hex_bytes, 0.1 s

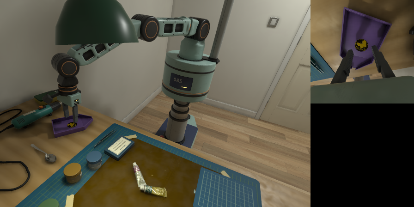R -307 456 578, -3 100 -6, -86 0 51, 45. Camera 487, 5 51 86, 99 -10 0

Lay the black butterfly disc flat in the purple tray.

7A77E476C800800800705
